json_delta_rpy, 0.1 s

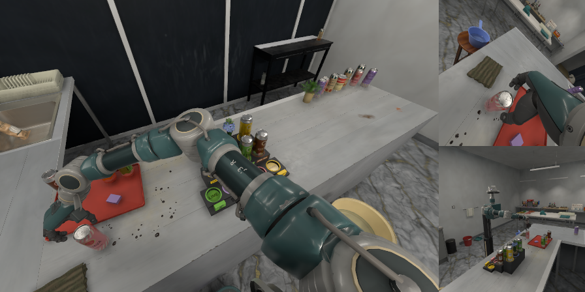R 486 260 165, 0 0 -100, -8 100 0, 65, tips 15 7 124, 24 87 126, 6 87 125, -10 40 66, -22 39 60. Base. Head -28 46. Camera 126 -43 716, 61 -32 -72, -47 -88 0

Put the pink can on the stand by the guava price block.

{"arm": {"position": {"x": -0.1, "y": 1.4, "z": -0.3}, "rotation": {"roll": -0.1, "pitch": 0.0, "yaw": 0.0}}}
